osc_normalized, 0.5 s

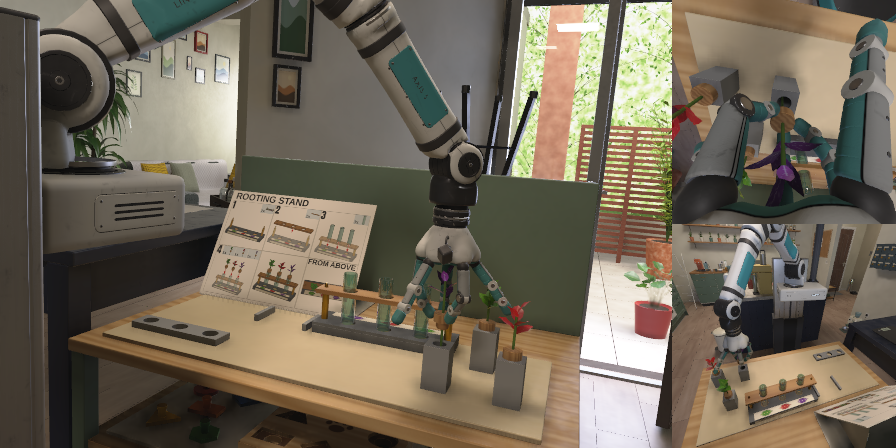R 524 -347 1004, 0 0 -100, 60 80 0, 25, tips 0 -22 146, 104 -34 137, 12 15 147, -12 17 146, -106 -35 135. Base. Camera -370 -660 1282, 85 51 -15, 52 -85 6

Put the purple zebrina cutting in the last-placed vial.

[0.136, 0.251, 0.396, 0.000, 0.000, 0.000, 0.87, 0.000, -0.006, -0.002, -0.036, 0.009, 0.017, 0.000, 0.000, 0.000, -0.003, 0.004, 0.006, 0.033, 0.010, 0.024, 0.000, 0.000, 0.000]
